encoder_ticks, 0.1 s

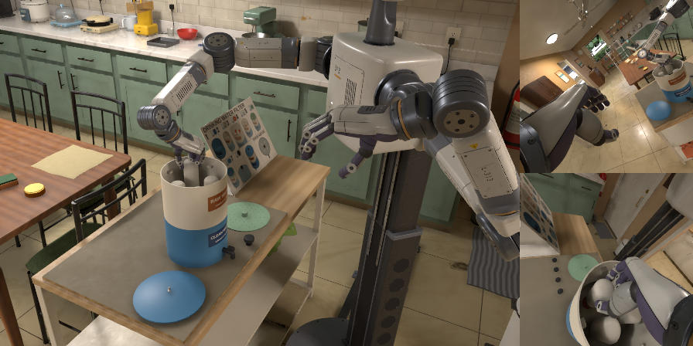R joints 90 25 -114 69 116 -102 -136, 515 -219 1106, 0 -19 -98, -100 -1 0, 25, tips 15 19 124, 15 73 125, 6 45 63, -10 43 56, -22 42 51. L joints -2 70 52 108 115 -89 -24, 394 428 1432, 30 -28 -91, -66 63 -41, 50, tips 15 -14 125, 21 -79 125, 4 -79 125, -13 -80 121, -27 -82 110. Torso joints 918. Base. Camera 722 1020 1776, -29 -82 -49, -95 32 3
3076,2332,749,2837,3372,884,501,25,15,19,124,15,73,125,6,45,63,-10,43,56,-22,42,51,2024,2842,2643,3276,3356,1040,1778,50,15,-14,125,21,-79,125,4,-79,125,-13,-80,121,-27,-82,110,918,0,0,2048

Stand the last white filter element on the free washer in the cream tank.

3052,2315,742,2820,3350,896,509,11,16,30,123,16,62,123,6,44,63,-10,43,56,-22,41,51,2024,2841,2645,3278,3356,1039,1779,50,15,-14,125,21,-79,125,4,-79,125,-13,-80,122,-27,-82,110,919,0,0,2048
